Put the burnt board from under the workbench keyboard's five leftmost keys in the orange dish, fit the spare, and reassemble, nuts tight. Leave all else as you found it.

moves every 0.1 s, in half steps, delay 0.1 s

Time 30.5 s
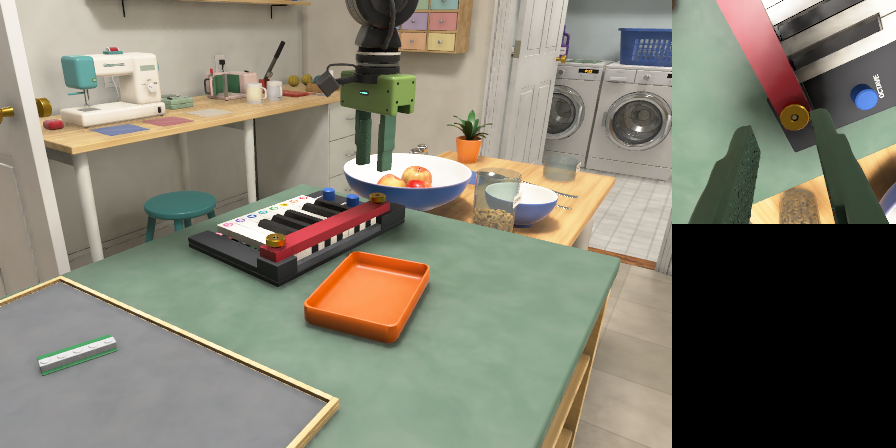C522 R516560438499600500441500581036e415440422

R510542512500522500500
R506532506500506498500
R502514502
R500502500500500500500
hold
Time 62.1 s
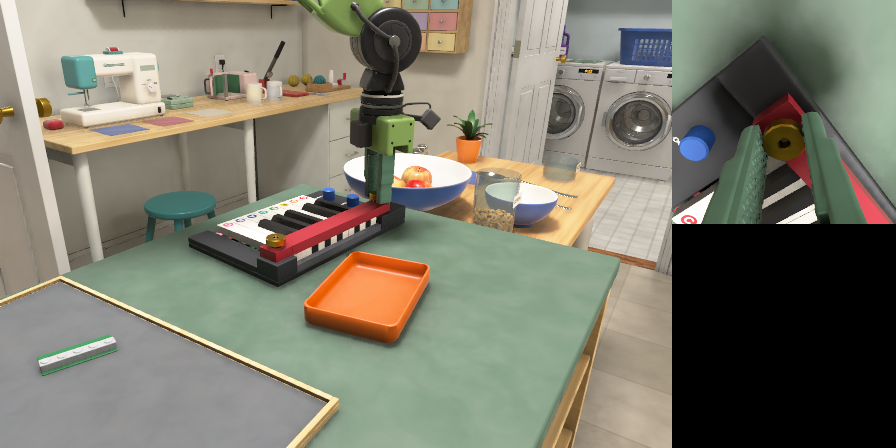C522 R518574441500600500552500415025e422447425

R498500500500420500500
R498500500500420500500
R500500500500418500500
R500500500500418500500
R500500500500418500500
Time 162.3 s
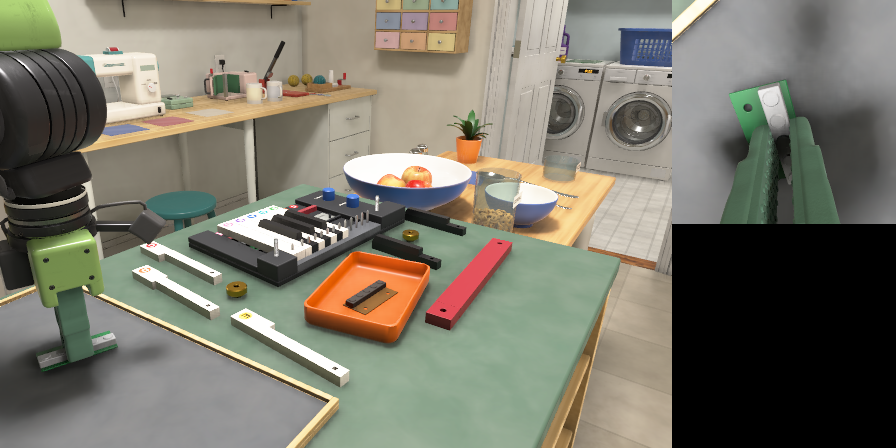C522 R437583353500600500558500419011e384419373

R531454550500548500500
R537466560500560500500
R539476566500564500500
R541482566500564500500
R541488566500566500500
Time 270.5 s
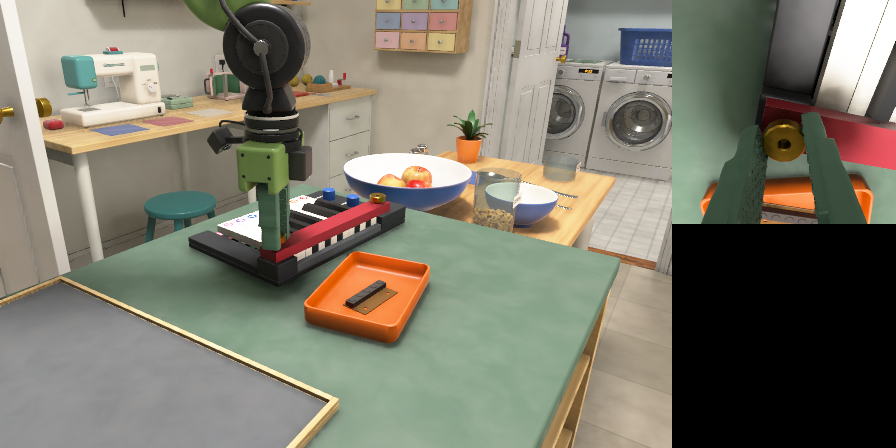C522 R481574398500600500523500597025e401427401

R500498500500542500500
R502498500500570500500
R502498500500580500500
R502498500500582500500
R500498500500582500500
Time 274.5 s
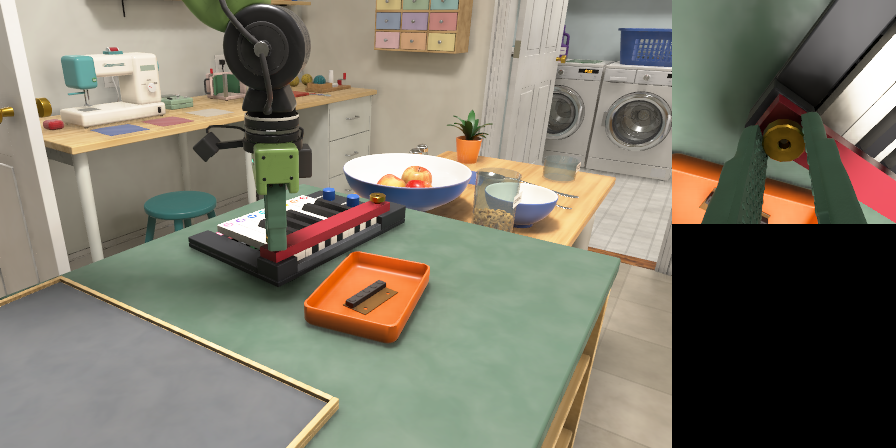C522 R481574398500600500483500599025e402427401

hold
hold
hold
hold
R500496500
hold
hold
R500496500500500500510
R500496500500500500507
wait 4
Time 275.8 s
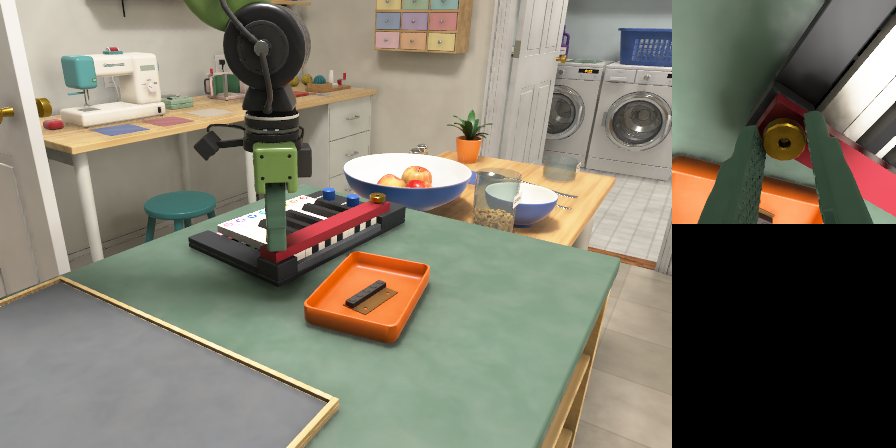C522 R481574398500600500484500599033e401427401

R500502500500484500500
R500500500500452500500
R500500500500428500500
R500500500500420500500
R500500500500418500500
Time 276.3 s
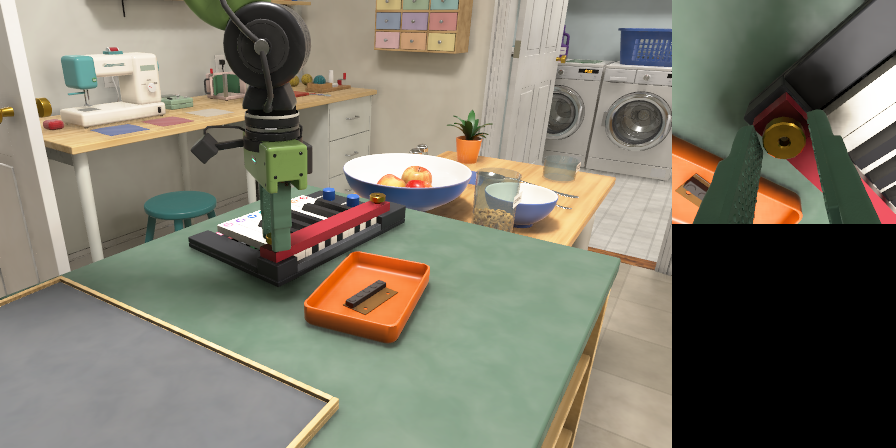C522 R482574398500600500454500589032e401427401

R500500500500418500500
R500500500500420500500
R500500500500420500500
R500500500500418500500
R500500500500418500500
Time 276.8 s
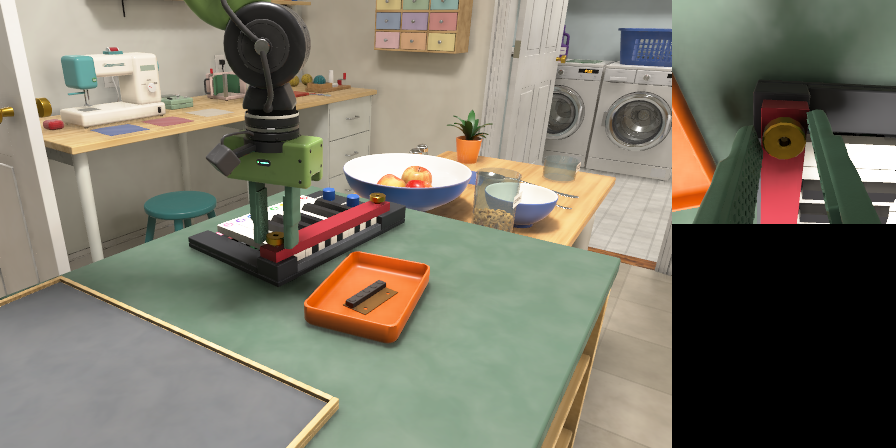C522 R482574398500600500405500531032e401427401

R500500500500418500500
R500500500500420500500
R500500500500420500500
R500500500500418500500
R500500500500418500500
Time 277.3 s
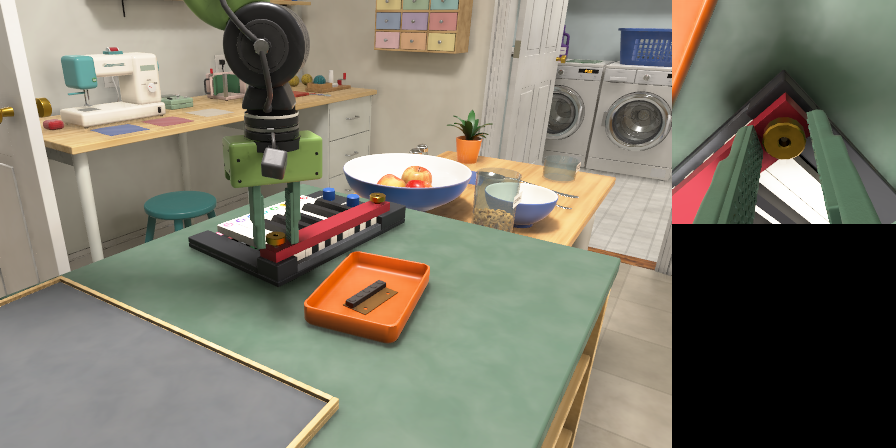C522 R482574398500600500411500455032e401427401

R500500500500420500500
R500500500500420500500
R500500500500418500500
R500500500500418500500
R500500500500420500500
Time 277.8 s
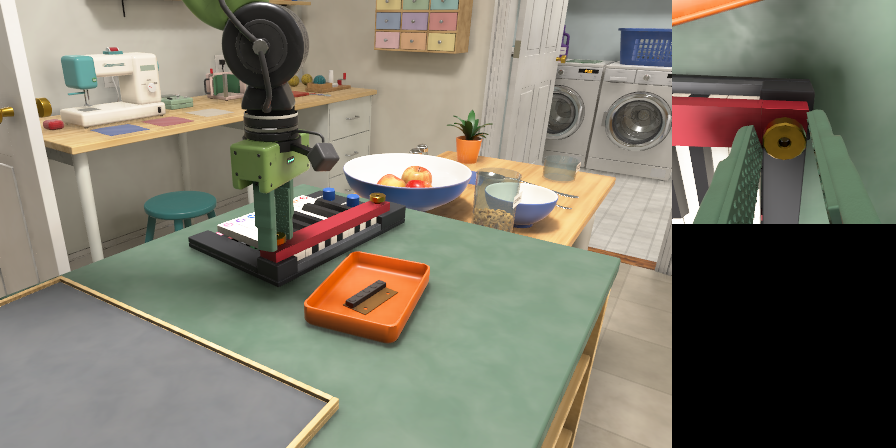C522 R482574398500600500468500405032e401427401

R500500500500420500500
R500500500500418500500
R500500500500418500500
R500500500500418500500
R500500500500420500500
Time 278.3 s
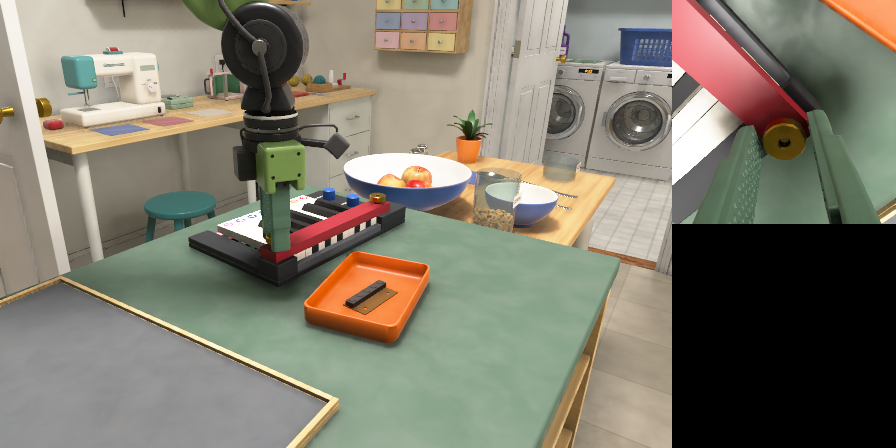C522 R482574398501600500544500410032e401427401

R500500500500420500500
R500500500500418500500
R500500500498418500500
R500500500498420500500
R500500500500420500500
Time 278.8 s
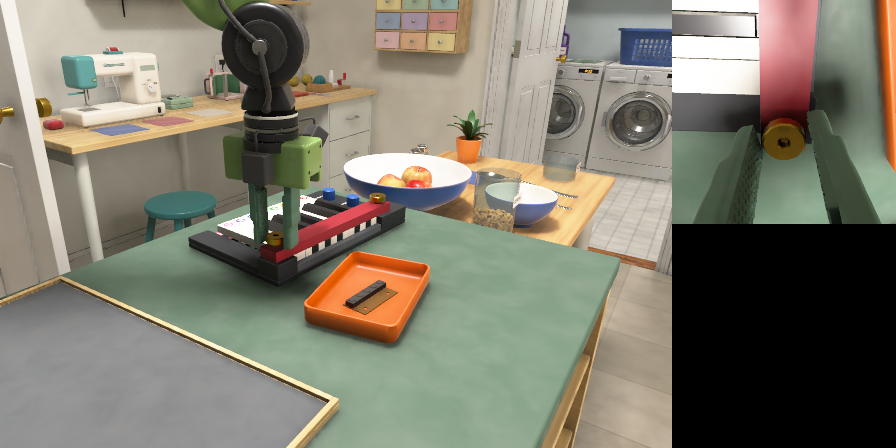C522 R482574398500600500594500467032e401427401

R500500500500418500500
R500500500500418500500
R500500500500418500500
R500500500500420500500
R500500500500420500500
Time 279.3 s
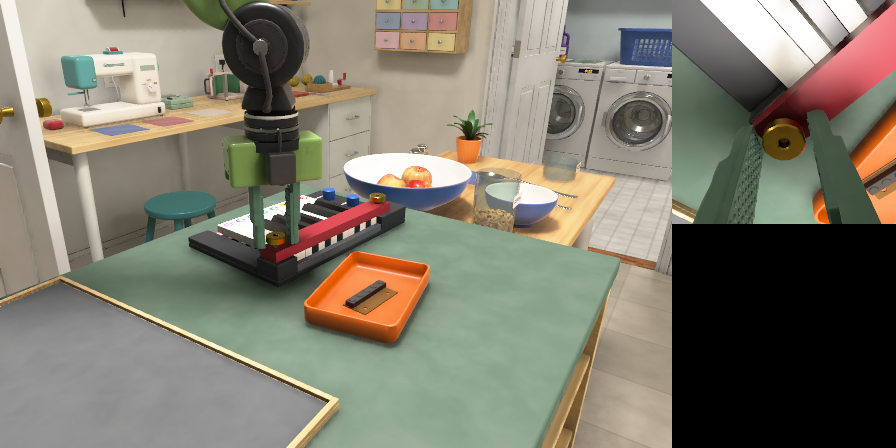C522 R482574398500600500590500543032e401427401

R500500500500418500500
R500500500500418500500
R500500500500420500483
R500500500500442500500
R500500500500474500500
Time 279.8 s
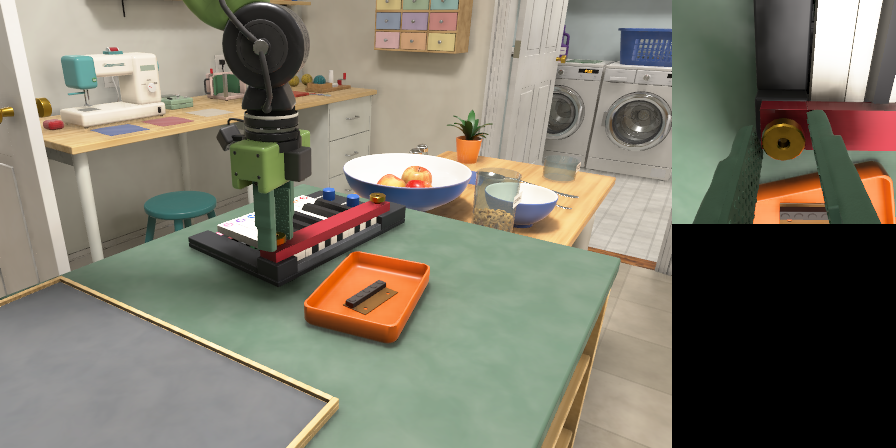C522 R481574398500600500535500594030e401427401

hold
hold
hold
hold
R500498500500522500500
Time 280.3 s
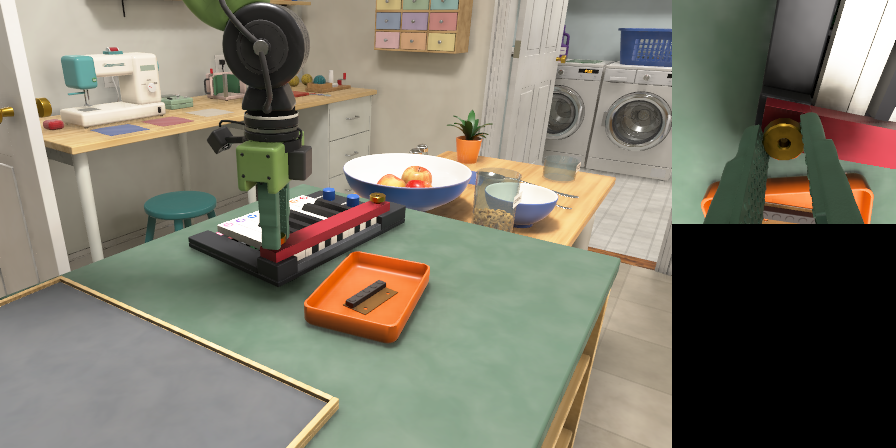C522 R481574398500600500524500597024e401427401

R500498500500554500500
R500498500500576500500
R500498500500582500500
R500498500500582500500
R500498500500580500500
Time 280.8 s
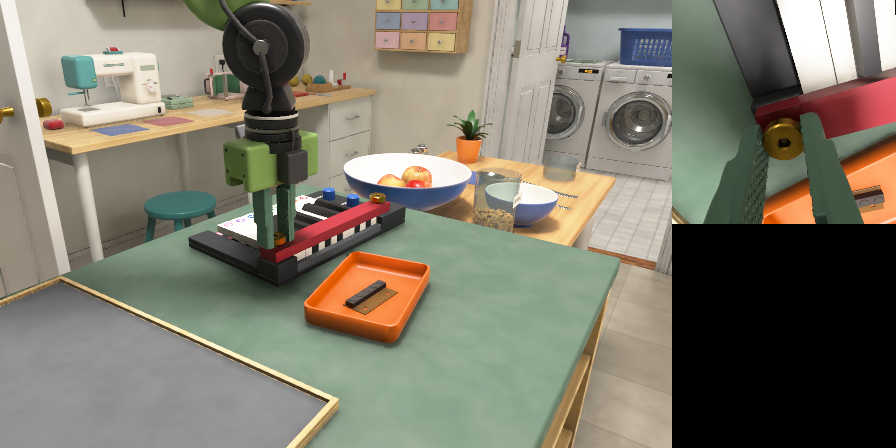C522 R481574398500600500573500568024e401427401

R500498500500580500500
R500498500500582500500
R500498500500582500500
R500498500500582500500
R500498500500582500500
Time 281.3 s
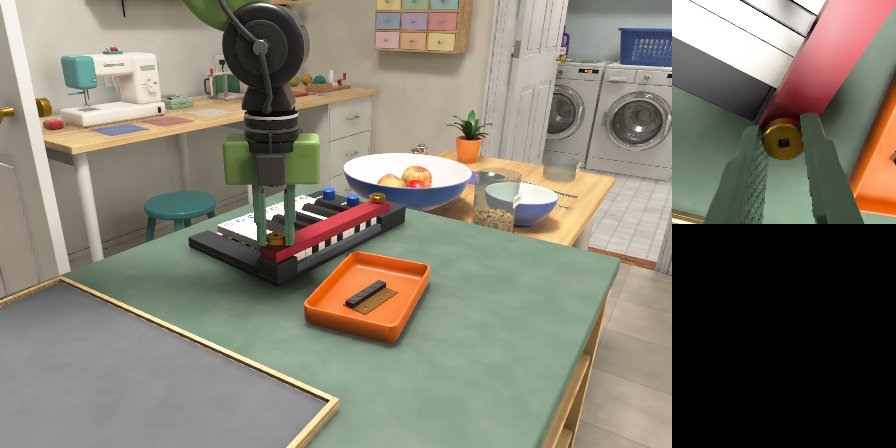C522 R481574398500600500600500497024e401427401

R500498500500580500500
R500498500500580500500
R500498500500582500500
R500498500500582500500
R500498500500582500500
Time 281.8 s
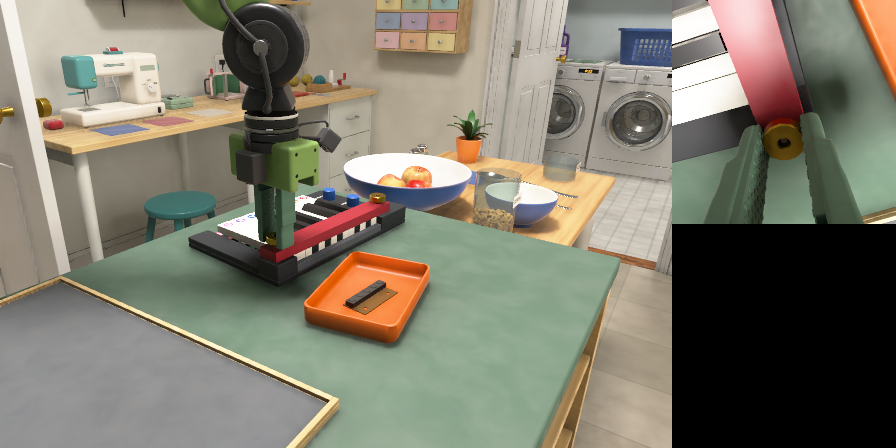C522 R482574398500600500569500427024e401427401

R500498500500582500500
R500498500500580500500
R500498500500580500500
R500498500500582500500
R500498500500582500500
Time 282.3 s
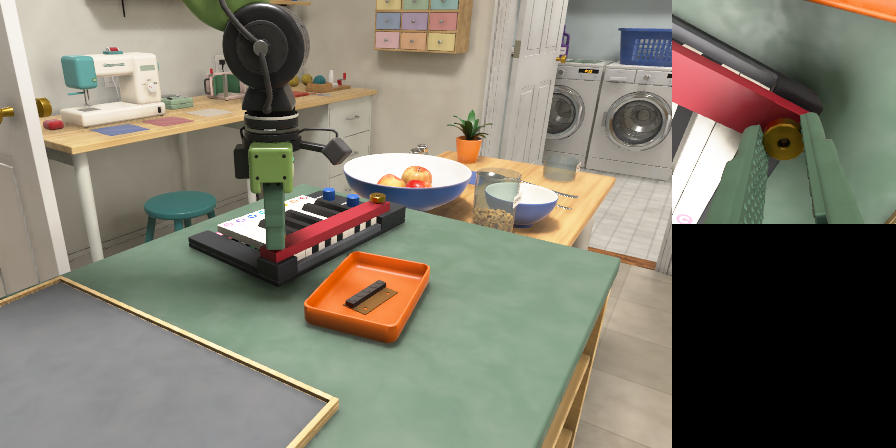C522 R482574398500600500498500400024e401427401

R500498500500582500500
R500498500500582500500
R500498500500580500500
R500498500500580500500
R500498500500582500500
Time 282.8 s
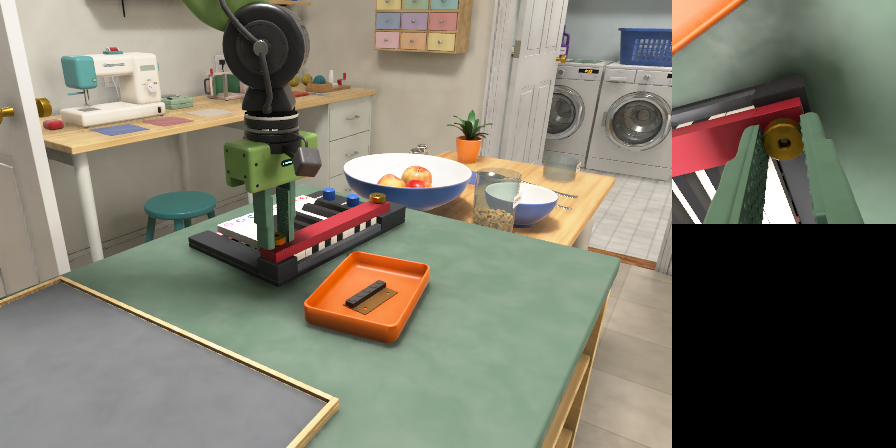C522 R482574398500600500429500430024e401427401

R500498500500582500500
R500498500500582500500
R500498500500582500500
R500498500500580500500
R500498500500580500500
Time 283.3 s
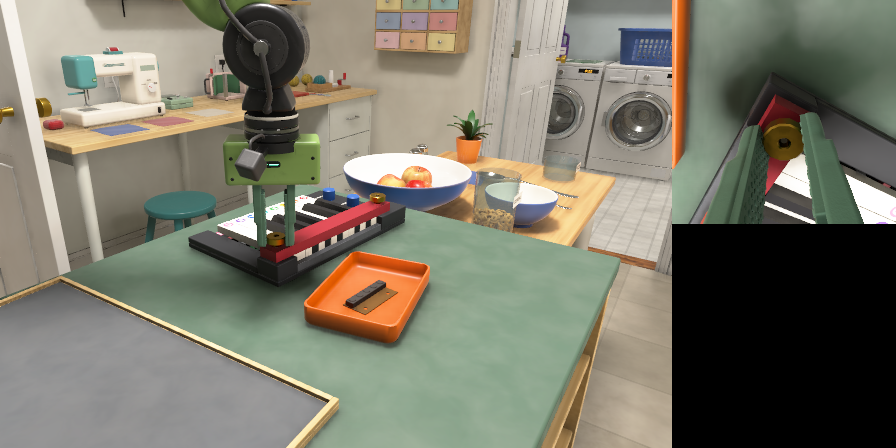C522 R481574398500600500400500501024e401427401

R500498500500582500500
R500498500500582500500
R500498500500582500500
R500498500500582500500
R500498500500580500500
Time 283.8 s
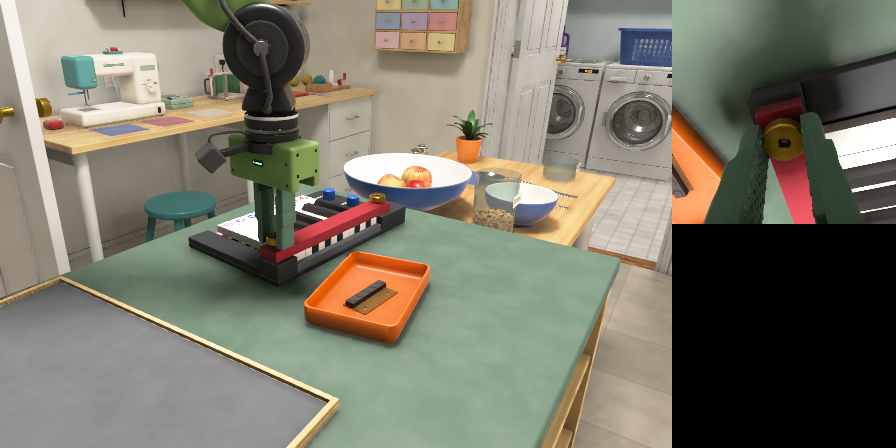C522 R481574398500600500429500571024e401427401

R500498500500580500500
R500498500500580500500
R500498500500554500500
R500498500500520500500
hold
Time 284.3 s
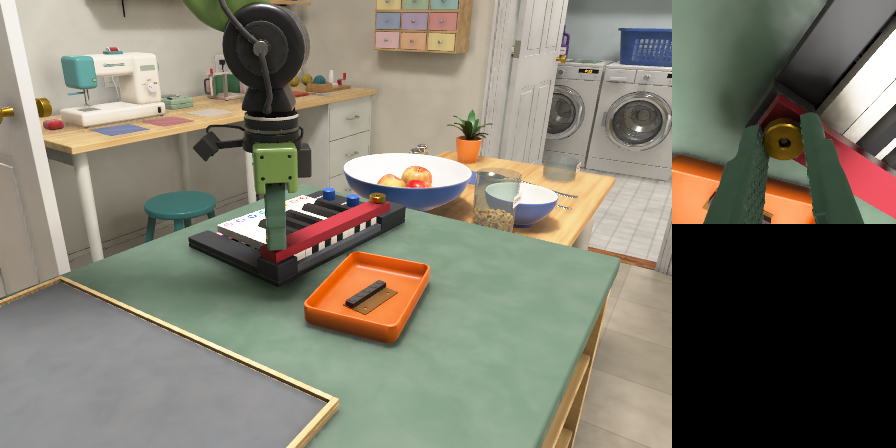C522 R481574398500600500484500599024e401427401

hold
R500498500500500500510
R500498500500500500508
hold
hold
R500502500500488500500
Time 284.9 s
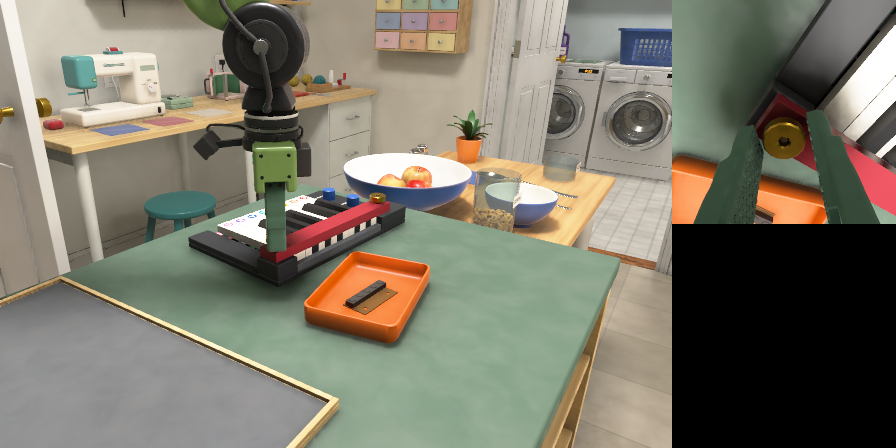C522 R481574398500600500484500599032e401427401

R500500500500456500500
R500500500500428500500
R500500500500420500500
R500500500500418500500
R500500500500418500500
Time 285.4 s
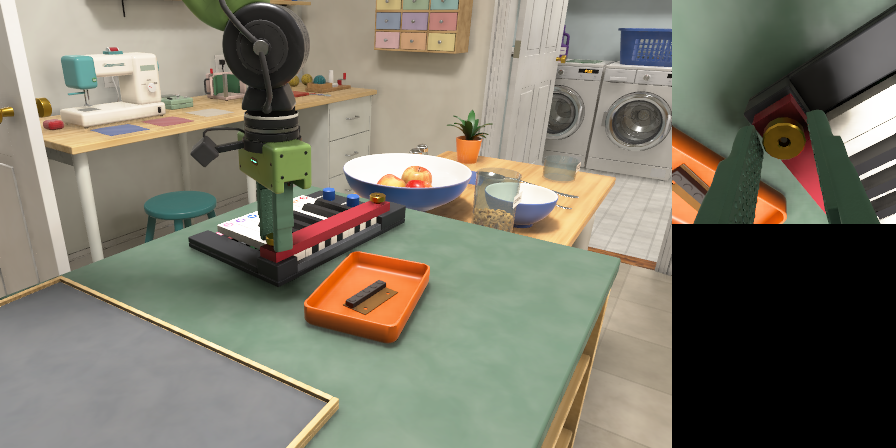C522 R481574398500600500442500582032e401427401

R500500500500420500500
R500500500500420500500
R500500500500418500500
R500500500500418500500
R500500500500418500500
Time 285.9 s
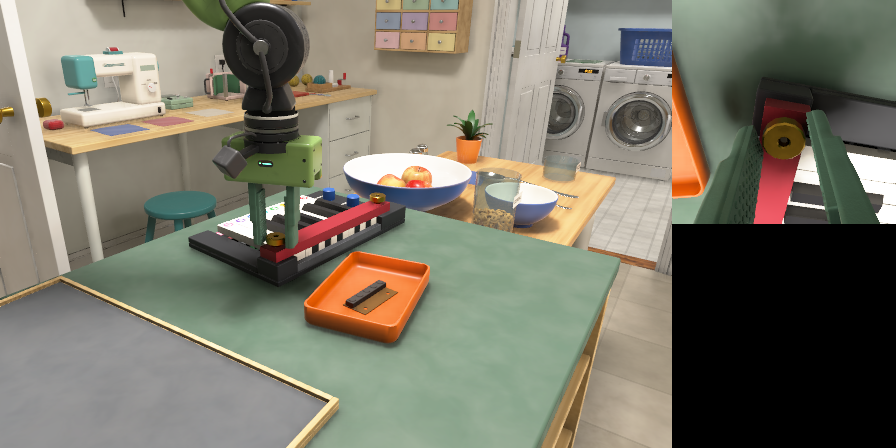C522 R481574398500600500402500517032e401427401

R500500500500418500500
R500500500500420500500
R500500500500420500500
R500500500500418500500
R500500500500418500500
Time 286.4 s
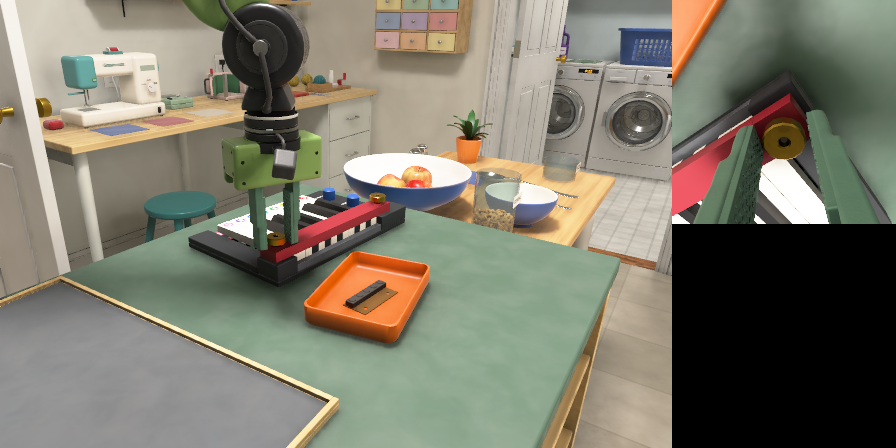C522 R481574398500600500418500443032e401427401

R500500500500420500500
R500500500500420500500
R500500500500418500500
R500500500500418500500
R500500500500418500500
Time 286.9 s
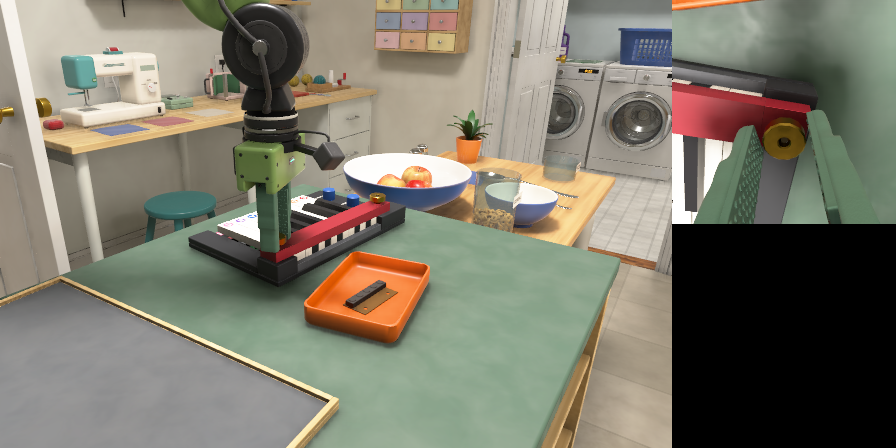C522 R482574398500600500482500402032e401427401

R500500500500420500500
R500500500498420500500
R500500500498420500500
R500500500500422500500
R500500500500422500500
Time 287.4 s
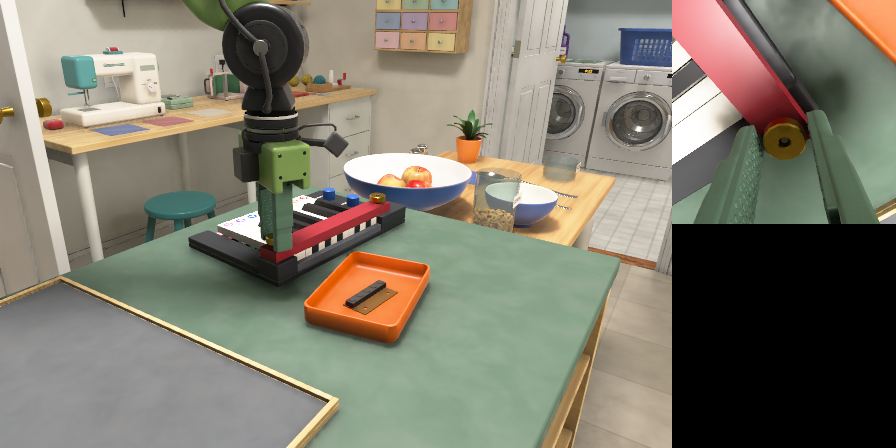C522 R481574398500600500555500417032e401427401

R500500500500422500500
R500500500500422500500
R500500500500420500500
R500500500500418500500
R500500500500418500500
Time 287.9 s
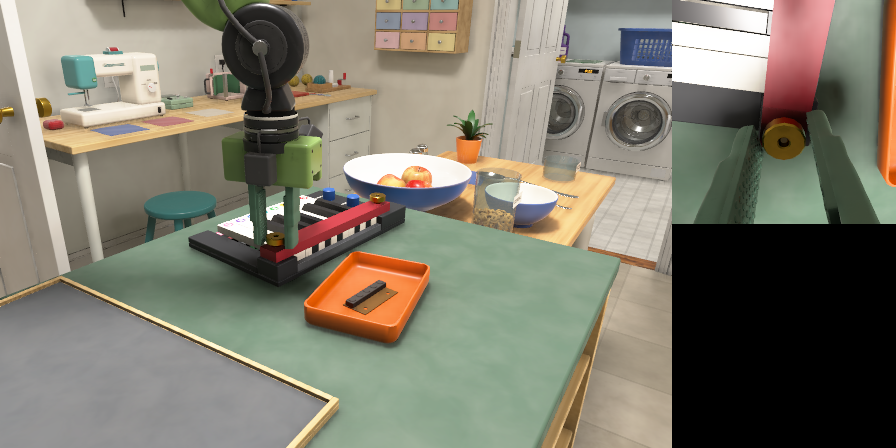C522 R481574398500600500597500477032e401427401

R500500500500420500500
R500500500500420500500
R500500500500418500500
R500500500500418500500
R500500500500420500500
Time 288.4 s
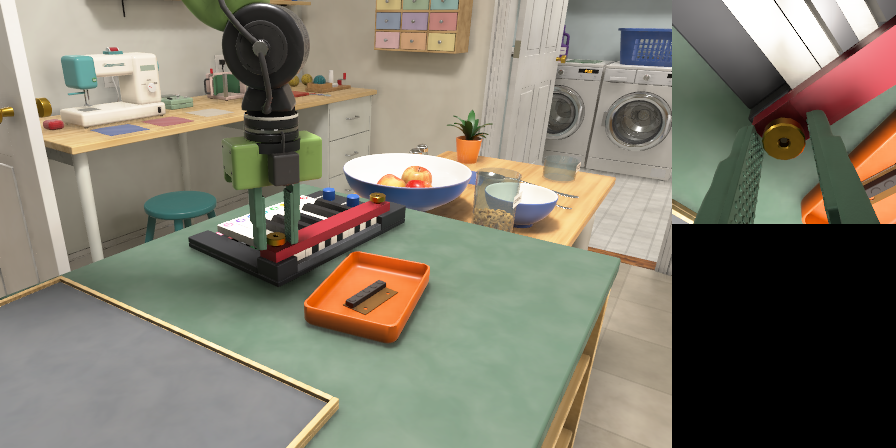C522 R481574398500600500585500553032e401427401

R500500500500420500500
R500500500500418500500
R500500500500432500483
R500500500500464500500
hold
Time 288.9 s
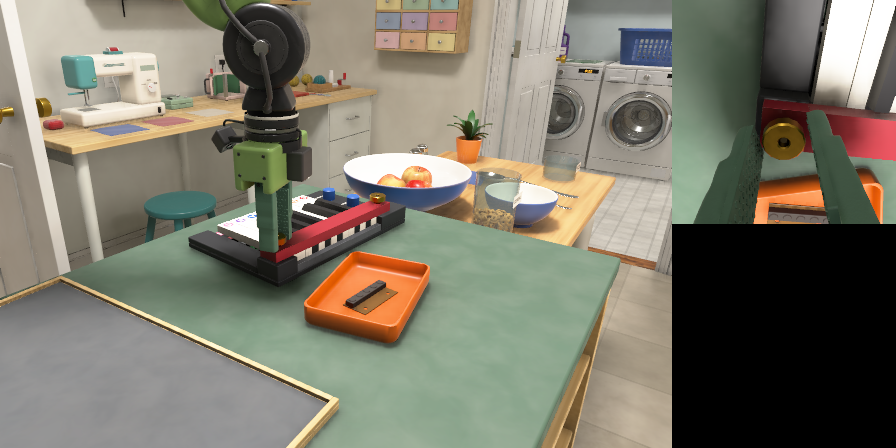C522 R481574398500600500528500596031e401427401

hold
R500500500500500500500
hold
R500500500500514500500
R500500500500546500500
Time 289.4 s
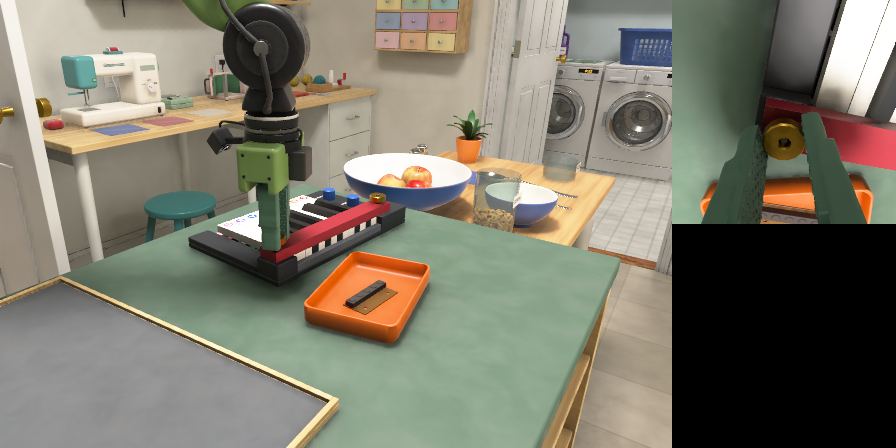C522 R481574398500600500523500597025e402427401

R500500500500570500500
R500500500500580500500
R500500500500582500500
R500500500500582500500
R500500500500580500500
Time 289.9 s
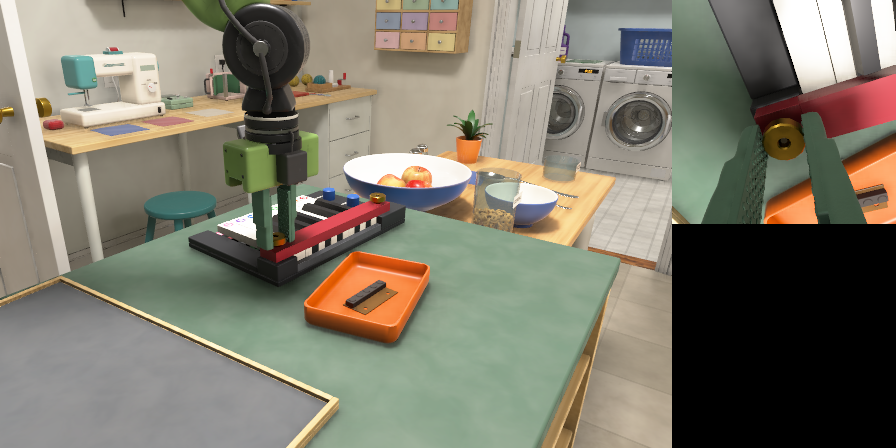C522 R481574398500600500575500566025e402427401

R500500500500580500500
R500500500500582500500
R500500500500582500500
R500500500500582500500
R500500500500582500500
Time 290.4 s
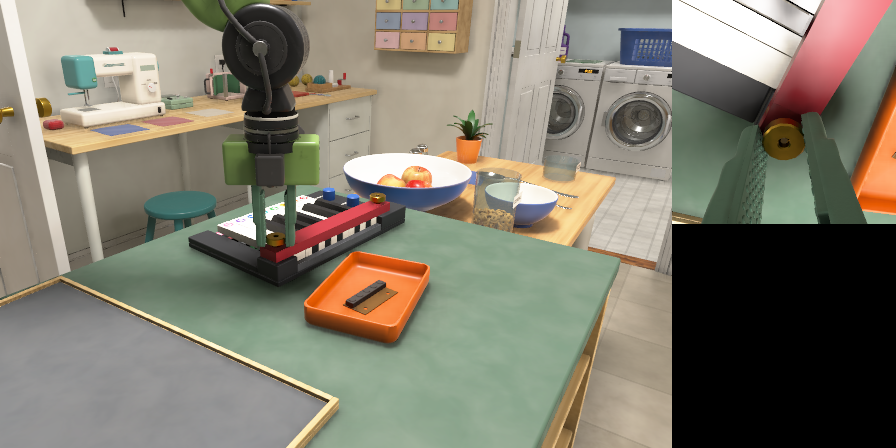C522 R482574398500600500600500494025e401427401

R500500500500580500500
R500500500500580500500
R500500500500582500500
R500500500500582500500
R500500500500582500500
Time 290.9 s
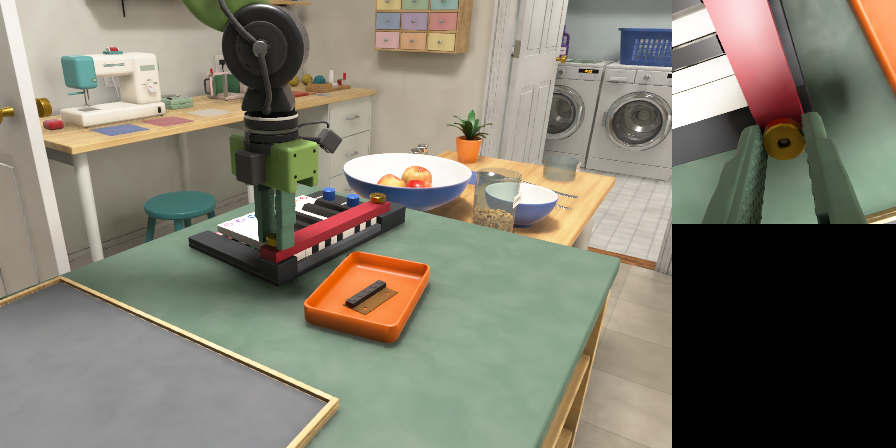C522 R482574398500600500567500426025e401427401

R500500500500582500500
R500500500500580500500
R500500500500580500500
R500500500500582500500
R500500500500582500500
